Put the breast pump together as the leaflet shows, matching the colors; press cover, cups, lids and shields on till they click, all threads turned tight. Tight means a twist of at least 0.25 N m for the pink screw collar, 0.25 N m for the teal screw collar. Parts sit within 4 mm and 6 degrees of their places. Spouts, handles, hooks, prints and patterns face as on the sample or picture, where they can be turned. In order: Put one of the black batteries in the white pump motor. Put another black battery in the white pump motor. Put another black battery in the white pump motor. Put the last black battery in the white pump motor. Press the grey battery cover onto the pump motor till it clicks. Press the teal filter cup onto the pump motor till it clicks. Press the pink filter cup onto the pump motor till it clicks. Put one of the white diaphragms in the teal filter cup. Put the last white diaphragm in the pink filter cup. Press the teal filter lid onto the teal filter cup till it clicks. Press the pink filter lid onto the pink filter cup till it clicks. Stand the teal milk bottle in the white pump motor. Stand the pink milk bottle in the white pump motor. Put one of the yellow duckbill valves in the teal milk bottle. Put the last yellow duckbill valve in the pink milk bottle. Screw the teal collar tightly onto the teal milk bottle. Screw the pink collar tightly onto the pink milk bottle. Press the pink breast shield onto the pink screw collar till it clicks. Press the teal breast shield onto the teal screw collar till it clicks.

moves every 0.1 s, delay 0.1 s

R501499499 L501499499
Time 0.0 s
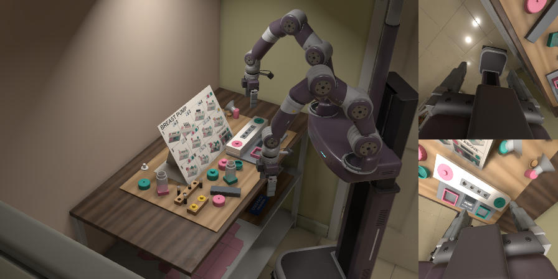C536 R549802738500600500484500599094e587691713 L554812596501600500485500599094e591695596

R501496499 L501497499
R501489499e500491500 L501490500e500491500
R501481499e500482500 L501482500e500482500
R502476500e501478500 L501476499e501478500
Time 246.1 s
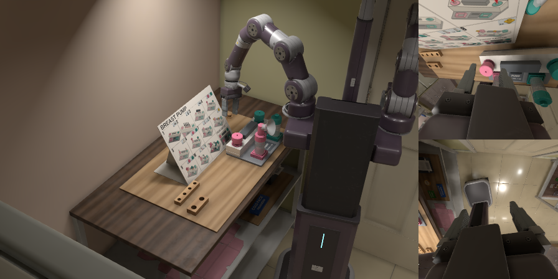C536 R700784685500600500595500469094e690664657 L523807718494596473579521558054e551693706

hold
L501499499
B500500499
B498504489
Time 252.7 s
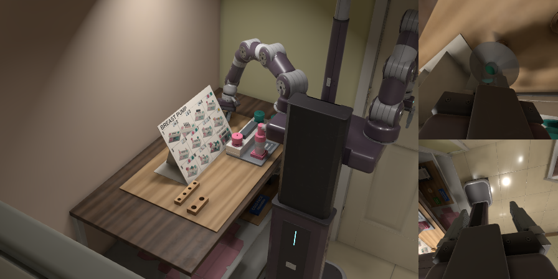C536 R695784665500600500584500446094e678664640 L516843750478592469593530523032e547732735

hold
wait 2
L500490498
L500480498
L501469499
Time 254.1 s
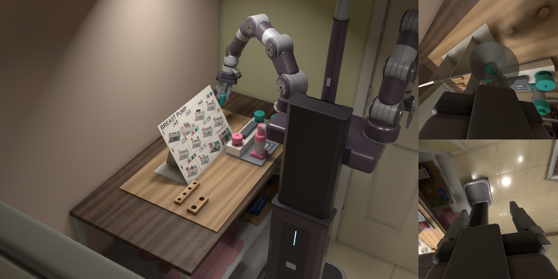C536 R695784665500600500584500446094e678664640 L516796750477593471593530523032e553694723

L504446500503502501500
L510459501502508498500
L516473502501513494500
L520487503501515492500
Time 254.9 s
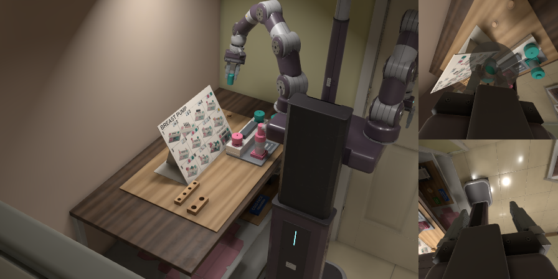C536 R695784665500600500584500446094e678664640 L528778753484597481598515492032e561680714

L521505501500516491500
L521505500501516491500
L522505500501517491500
L522505500502517492500
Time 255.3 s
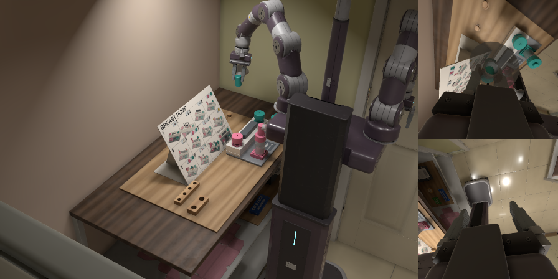C536 R695784665500600500584500446094e678664640 L537781753492598484594502467032e563680714

L522506500502517492500
Re500500499 L521506499502516492500e502497502
L521505498503516492500
L520505498504517494500
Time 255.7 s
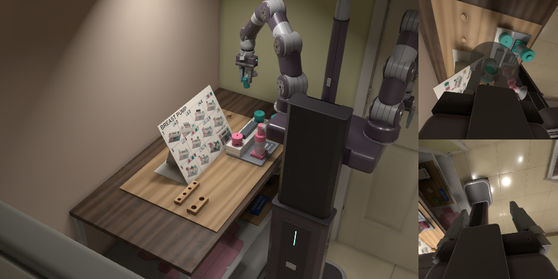C536 R695784665500600500584500446094e678664640 L547784753501599488582492444032e565678714

L520505498504517497500
L520506497505517499500
L519505498506518501500
L519505497506518501500
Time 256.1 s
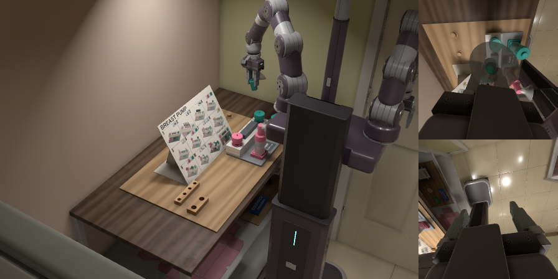C536 R695784665500600500584500446094e678664640 L555787753502600494564494424032e569677712

L519505496506517501500
L518506495505517502500
L518505494505518502500
L518505492506518502500
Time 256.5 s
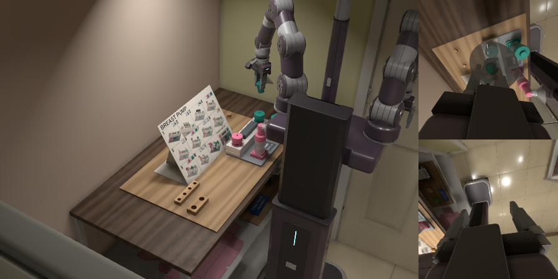C536 R695784665500600500584500446094e678664640 L563790752499600502541502409032e574676710

L517505491506518502500
L517505491505517502500
L516505490504517502500
L515506488503517504500
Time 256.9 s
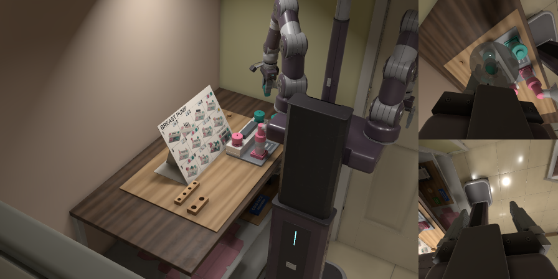C536 R696784665500600500584500446094e678664640 L571793748497599511515511402032e578675707

L514506487501517505500
L513506485499517506500
L512506484498517507500
L510505483498517507500
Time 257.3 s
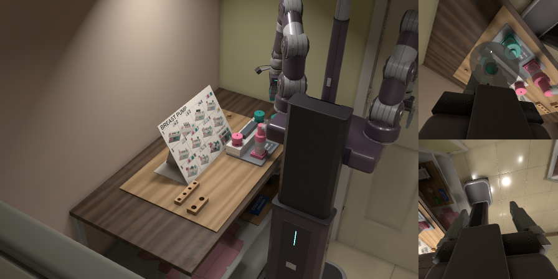C536 R696784665500600500584500446094e678664640 L577796742492599513487512402032e583676705

L508505481498517507500
L506506481498517507500
L505507480497516507500
L503509482498515507500e507506494
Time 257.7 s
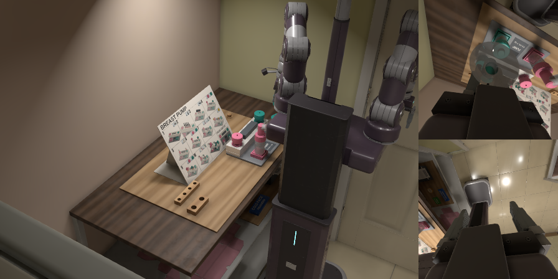C536 R696784665500600500584500446094e678664640 L580799735484598513461506408032e587679698

Re499501500 L502511485498513506500e506508497
L501512490498508503500e504509501
Re499501500 L500511495499504501500e503509504
L500507497e502505504
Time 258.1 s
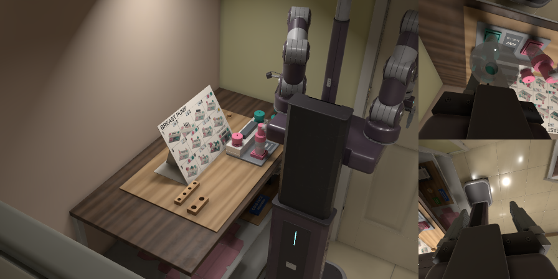C536 R696784665500600500584500446094e678664639 L581804729479597513447500415032e589683699

Le501501502
hold
hold
L500500500501499500500
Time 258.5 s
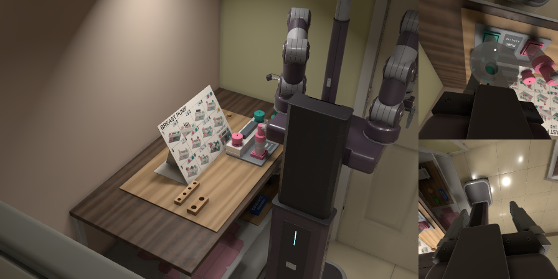C536 R696784665500600500584500446094e678664639 L581805729480597513446500416032e589683699

L499500500502497499500
L499500500503494498500
L499500500504493497500e497501496
L499501500505493497500
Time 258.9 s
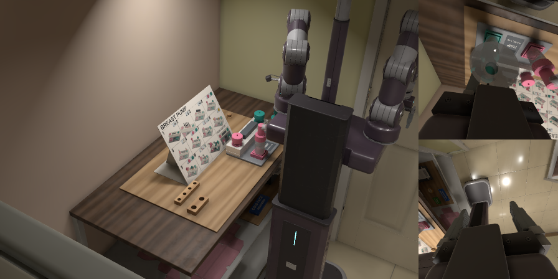C536 R696784665500600500584500446094e678664639 L581805729481597516453505412032e588684697

L499501500504493497500
L499500500503495498500
L500499500502497499500
L500499500
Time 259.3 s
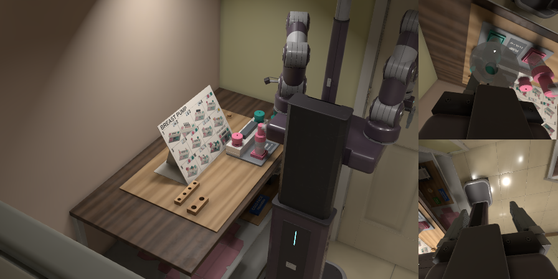C536 R696784665500600500584500446094e678664640 L581806730483597519460511409032e587685694

hold
hold
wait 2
L500502499500500499500e500501505
L500505499
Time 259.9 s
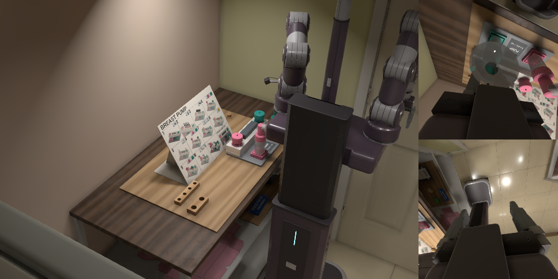C536 R696784665500600500584500446094e678664640 L580806730483597520460511409032e587685695

L501506499
L501506500
L500506499500501500500
L499506499e500505504
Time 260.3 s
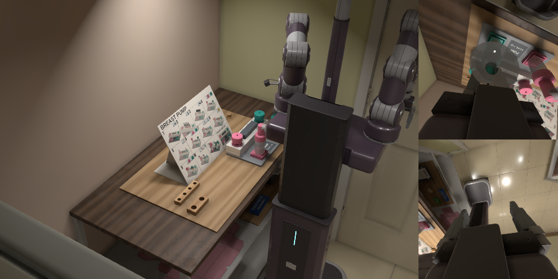C536 R696784665500600500584500446094e678663640 L581809730483597519460511409032e587688696

L499506500e500504506
L500506500
L500508500
L499511500
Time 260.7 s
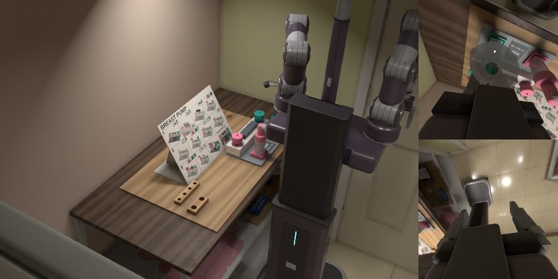C536 R696784664500600500584500446094e678663640 L581811730483597520460512409032e587689697

L499511500
hold
hold
L498513501499500499500
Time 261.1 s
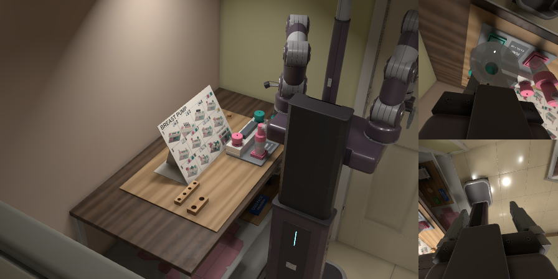C536 R696784664500600500584500446094e678664640 L581811730483597520460512409032e587689697

L497515501
L498514501
L498512501499499500528
hold
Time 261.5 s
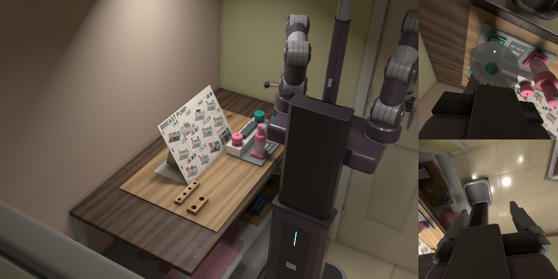C536 R696784664500600501584500446094e678664640 L581811730484597520459512409032e587689699

hold
hold
L500497498
L500490498
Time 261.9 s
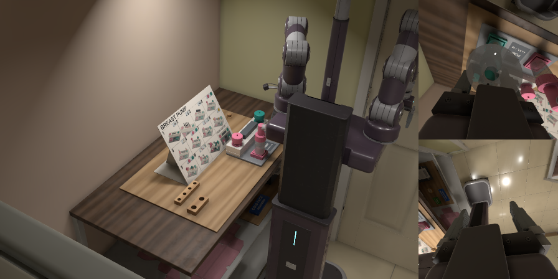C536 R695784665500600500584500446094e678664640 L580814730484597518460511409060e587691699

L500483499
L499478500
L499473502
L499467510
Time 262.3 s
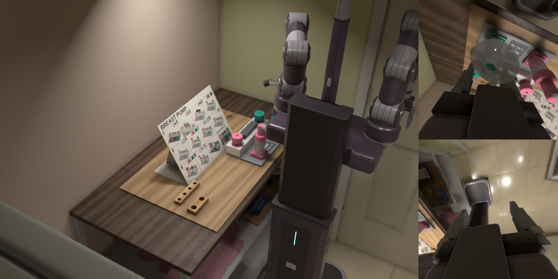C536 R696784665500600500584500446094e678663640 L580806730484597519460511409060e587682697

L499464519
L500469526
L500477529
L499485523
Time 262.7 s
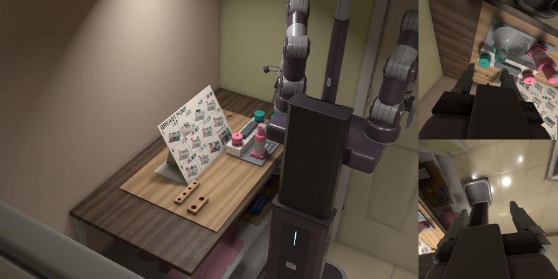C536 R696784665500600500584500446094e678663640 L580792739484597519460511409060e587671704

L499491514
L500495506
L500497501501500500534
hold
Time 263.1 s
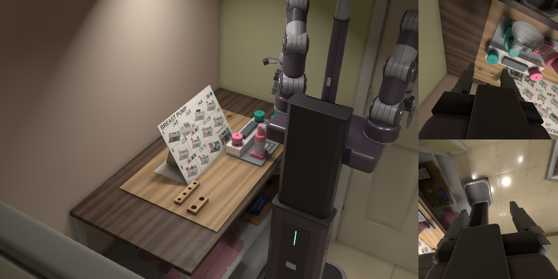C536 R696784665500600500584500446094e678663640 L580789745484597519460511409061e587669705

hold
hold
hold
hold
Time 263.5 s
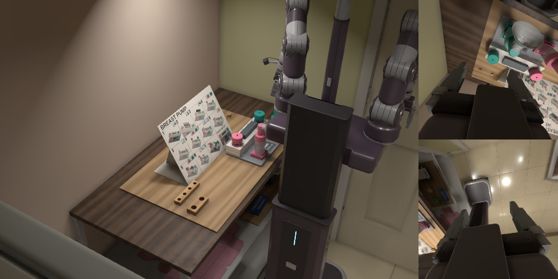C536 R696784665500600500584500446094e678663640 L580789745484597519460511409094e587669705

hold
hold
hold
hold
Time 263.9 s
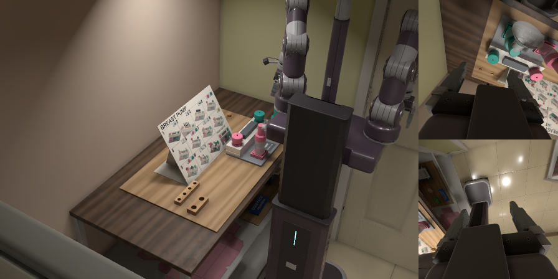C536 R696784665500600500584500446094e678663640 L580789745484597519460511409094e587669705

hold
hold
hold
hold
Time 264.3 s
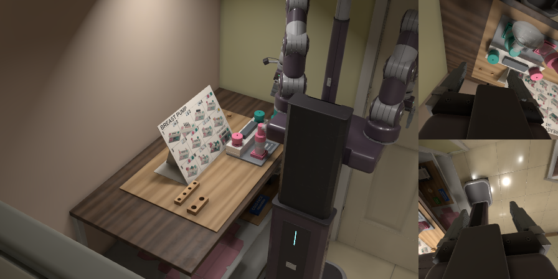C536 R696784665500600500584500446094e678663640 L580789745484597519460511409094e587669705

done
